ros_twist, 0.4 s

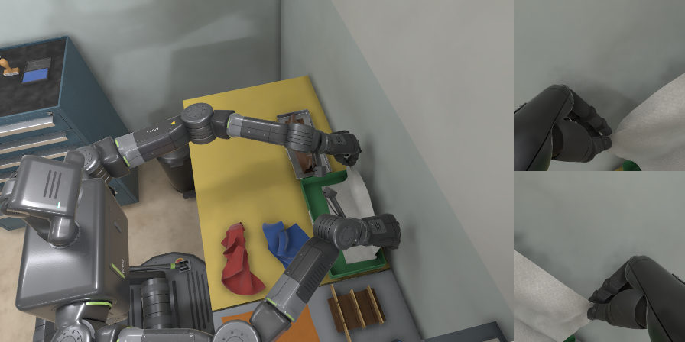R 773 -118 184, 30 0 -95, 95 -1 30, 0, tips 15 40 126, 21 53 126, 3 49 127, -12 47 122, -28 49 109. L 777 119 176, 30 0 -95, -95 2 -30, 0, tips 15 -40 125, 22 -52 126, 4 -51 125, -12 -47 121, -27 -48 110. Base. Camera 431 -357 1037, 7 51 -86, 97 -23 -6

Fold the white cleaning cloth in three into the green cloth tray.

right_twist: {linear: {x: -0.046, y: 0.001, z: -0.047}, angular: {x: 0.00, y: 0.07, z: 0.00}}
right_gripper: {position: 0.000}
right_thumb: {thumb_x: 0.000, thumb_y: 0.000, thumb_z: 0.000}
right_index: {index_x: 0.000, index_y: 0.000, index_z: 0.000}
right_middle: {middle_x: 0.000, middle_y: 0.000, middle_z: 0.000}
right_ring: {ring_x: 0.000, ring_y: 0.000, ring_z: 0.000}
right_little: {little_x: 0.000, little_y: 0.000, little_z: 0.000}
left_twist: {linear: {x: -0.045, y: 0.001, z: -0.046}, angular: {x: 0.00, y: 0.07, z: 0.00}}
left_gripper: {position: 0.000}
left_thumb: {thumb_x: 0.000, thumb_y: 0.000, thumb_z: 0.000}
left_index: {index_x: 0.000, index_y: 0.000, index_z: 0.000}
left_middle: {middle_x: 0.000, middle_y: 0.000, middle_z: 0.000}
left_ring: {ring_x: 0.000, ring_y: 0.000, ring_z: 0.000}
left_little: {little_x: 0.000, little_y: 0.000, little_z: 0.000}
cmd_vel: {linear: {x: 0.000, y: 0.000}, angular: {z: 0.000}}
